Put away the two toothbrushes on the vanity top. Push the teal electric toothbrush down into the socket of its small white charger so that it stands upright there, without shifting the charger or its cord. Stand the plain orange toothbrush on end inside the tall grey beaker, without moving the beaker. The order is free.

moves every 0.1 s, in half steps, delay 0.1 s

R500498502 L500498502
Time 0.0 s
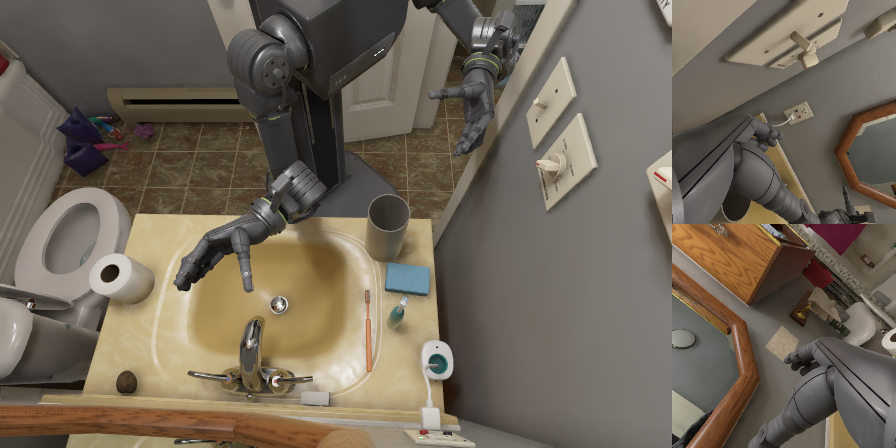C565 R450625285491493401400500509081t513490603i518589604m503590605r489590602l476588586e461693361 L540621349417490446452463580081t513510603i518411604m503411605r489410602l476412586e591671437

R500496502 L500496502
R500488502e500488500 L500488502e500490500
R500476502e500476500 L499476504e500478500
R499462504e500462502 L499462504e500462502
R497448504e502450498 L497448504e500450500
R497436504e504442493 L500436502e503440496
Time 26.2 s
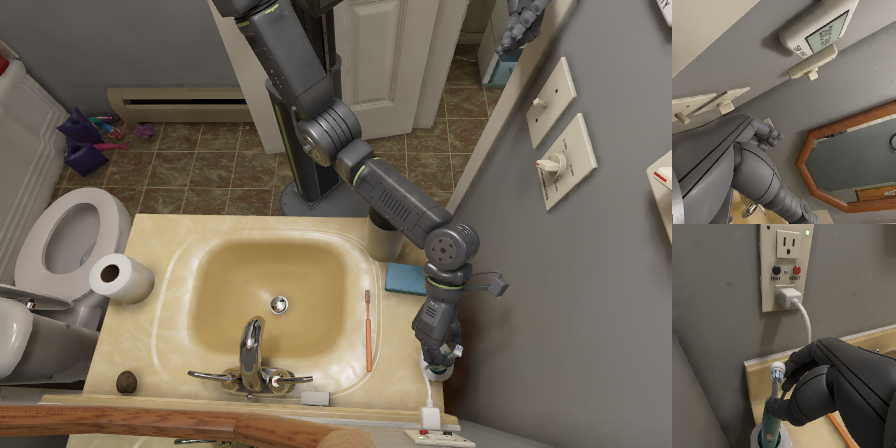C565 R540670265540581458428500430016t513525605i520553606m505554605r492535554l482534548e489634357 L540569349417490446452463580081t513510603i518411604m503411605r489410602l476412586e591620437

R467480534l501499502
R454462548
R446446555e457534544
R447442553
R455450544
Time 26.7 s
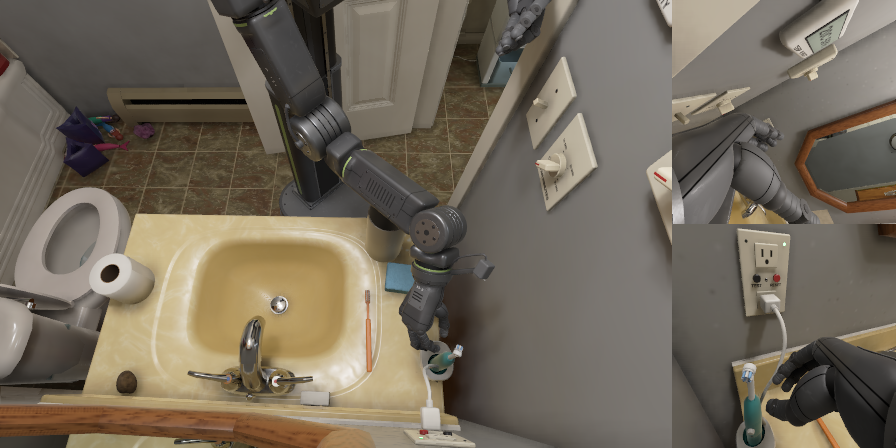C565 R532663273541581458428500430016t513525605i520553606m505554605r492534555l482533550e482640365 L540569349417490446452463580081t513510603i518411604m503411605r489410602l476412586e591620437

R471468531
R484482517
hold
hold
hold
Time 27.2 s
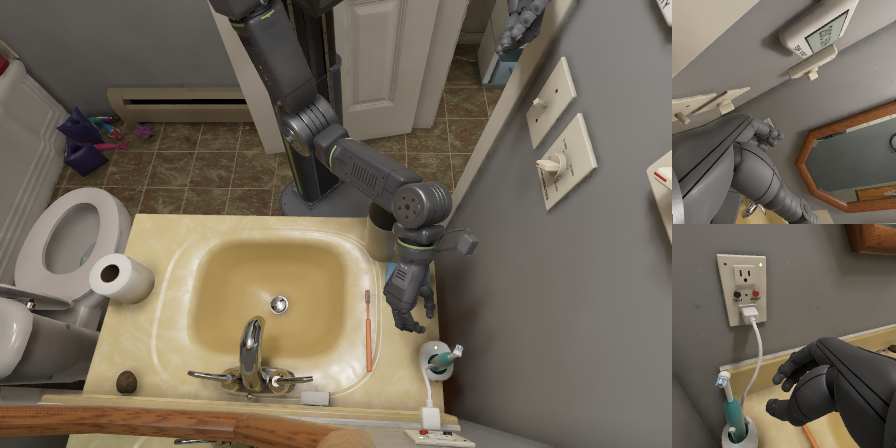C565 R528659277540581458428500430016t513525605i520553606m505554605r492534555l482533550e479642368 L540569349417490446452463580081t513510603i518411604m503411605r489410602l476412586e591620437

hold
Rt500499500i500502500
Rt500492502i500511502m500494497
Rt500479502i498523502m499485481
Rt500470500i495529499m500483467
Rt500473497i494524496m500491465
Ri497513496m500499480
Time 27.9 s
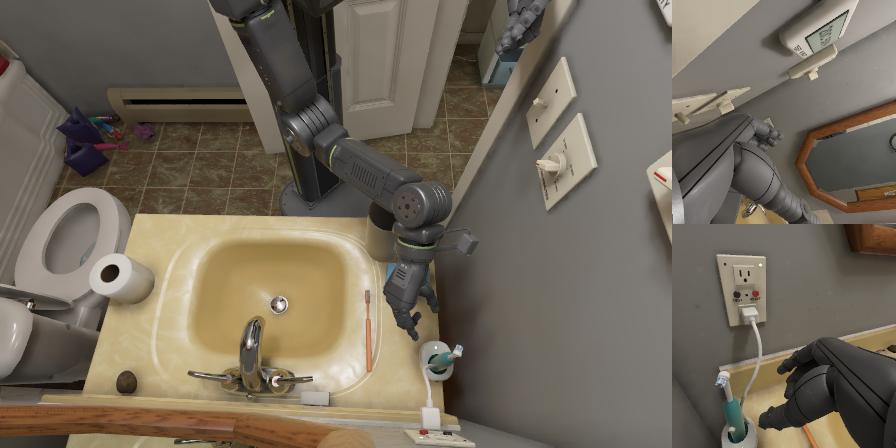C565 R528659277540581458428500430045t513502606i517580607m504536578r492534555l482533550e479642368 L540569349417490446452463580081t513510603i518411604m503411605r489410602l476412586e591620437

Ri497505498m501499492
Rm501500496
hold
Rm500501498
hold
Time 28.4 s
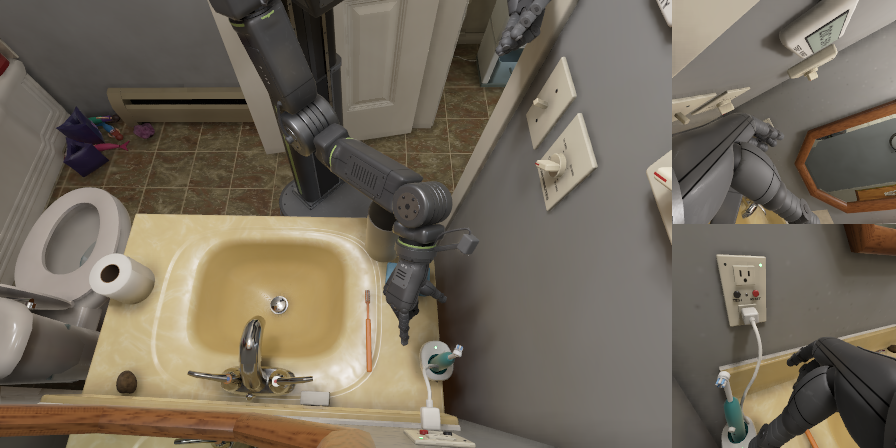C565 R528659277540581458428500430059t512491604i513587604m505537562r492534555l482533550e479642368 L540569349417490446452463580081t513510603i518411604m503411605r489410602l476412586e591620437

Rt500505501i500494501
R497500504496494499500t500511501i500488501
R495502505488486500500t500515501i500485501
R493504507480476498500t500512500i500487500
R490506510472468498500t500511500i500487500e425516510
R487508512468464498500t500512500i500487500e397512496
R487508512466460497500t500512500i500493500e378504478
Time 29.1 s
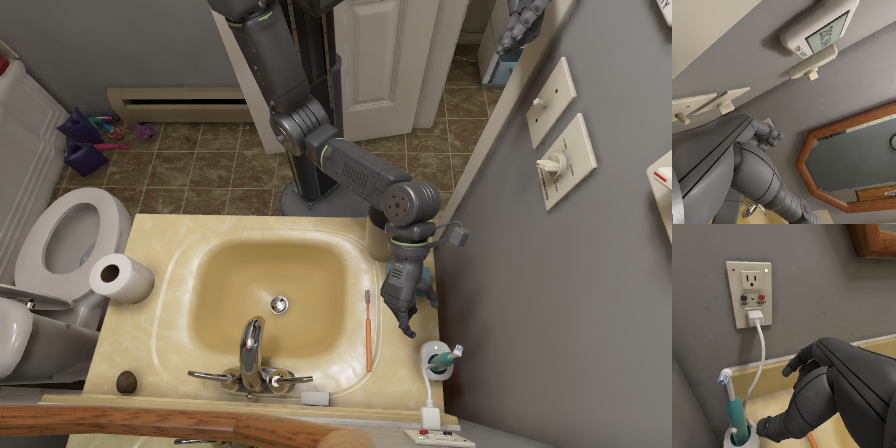C565 R528660277546577455438492422031t513508605i513567605m505537562r492534555l482533550e469644370 L540569349417490446452463580081t513510603i518411604m503411605r489410602l476412586e591620437

R487510512466460495500t500509500i500495500e382498477
R489510512468458496500t500502499i500495499
R489512514468458496500t500499500i500499500
R489510512466458495500t500501500i500499500
R487508512466458497500t501513498i501489498m500500498r500500499l500500499
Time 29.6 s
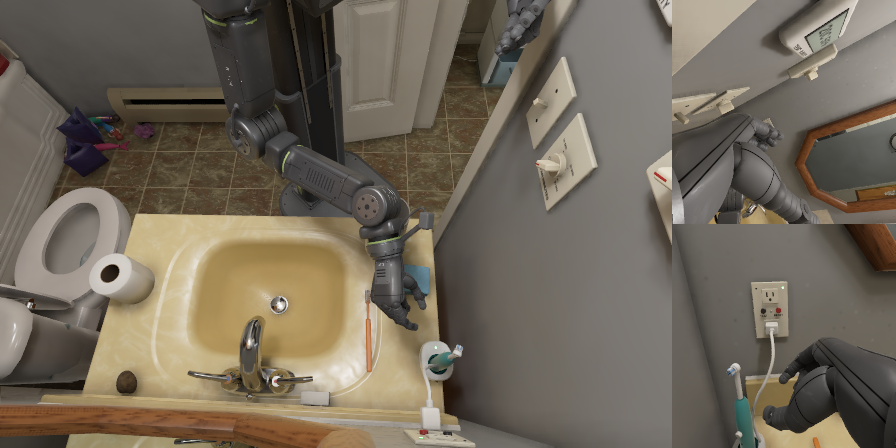C565 R526662279561564454462472412019t513517604i513560605m505537562r492534555l482533550e448644368 L540569349417490446452463580081t513510603i518411604m503411605r489410602l476412586e591620437

R487508512466458497500t500502500i500499500m500499500r499500500l500499500
R487510512466458497500m500500501
R487510512467458500500m500500501r500500501l500500501
R489512514467458502500
R489514514469458504500
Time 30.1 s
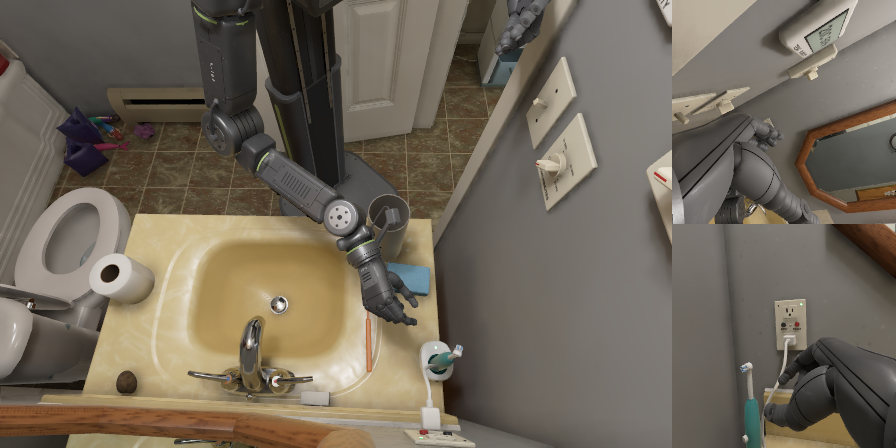C565 R524663281573554458484454413016t512520604i513558605m505536562r491534556l482533550e441643371 L540569349417490446452463580081t513510603i518411604m503411605r489410602l476412586e591620437

R487520516470458506500e551520553
R486522518471458511500e548514536
R484522519471458513500
R484520519473458515500
R484524519474458519500
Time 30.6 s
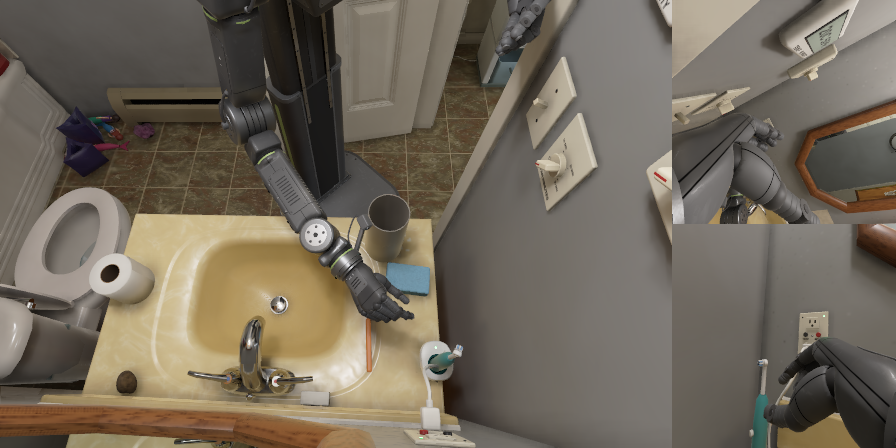C565 R522667284580552470512437423016t512519604i513559605m505537562r492534556l482533550e448645377 L540569349417490446452463580081t513510603i518411604m503411605r489410602l476412586e591620437

R484524517475458522500
R484526519477460526500
R484526519478462528500
R484528521479464533500
R482530521481466535500
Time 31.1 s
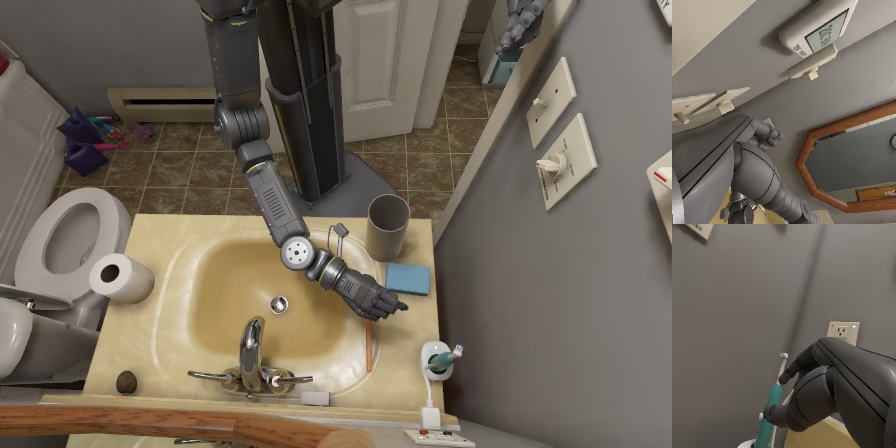C565 R519673288577562483544431443016t512519604i513559605m505537562r492534556l482533550e443643371 L540569349417490445452463580081t513510603i518411604m503411605r489410602l476412586e591620437

R481532523480468539500
R483534523482470539500
R485534526484472542500
R485534526485474544500e453472460
R483536525485476546500e453468458
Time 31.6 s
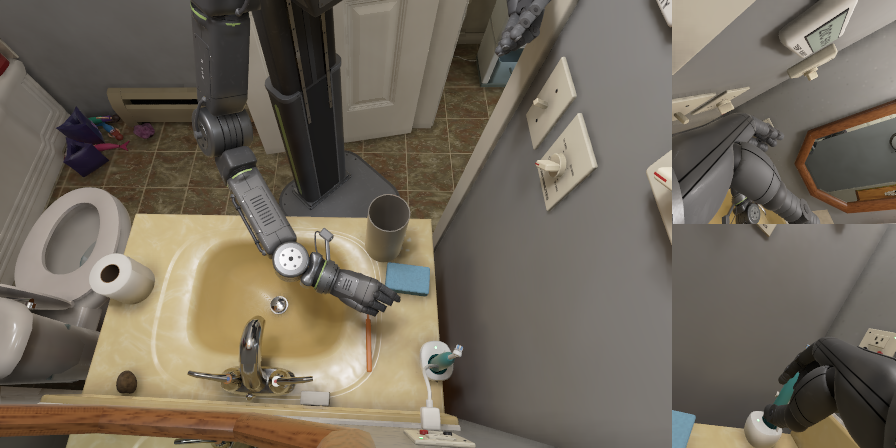C565 R515679292562578489569439461016t512519604i513559605m505537562r492534556l482533550e434639364 L540569349417490445452463580081t513510603i518411604m503411605r489410602l476412586e591620437

R483536525485476546500
R483536525485476546500
R485536526485478546500
R485536526485478546500
R485538526485478546500
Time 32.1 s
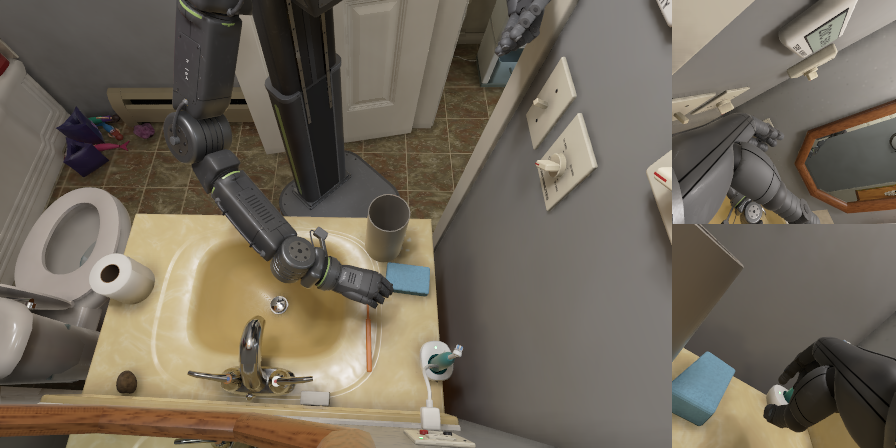C565 R512687297537592488590461479016t512519604i513559605m505537562r492534556l482533550e427633357 L540569349417490446452463580081t513510603i518411604m503411605r489410602l476412586e591620437

R485538526485478546500
R485538526485478546500
R487532524488480540500
R490526520489484533500
R493516513494490521500
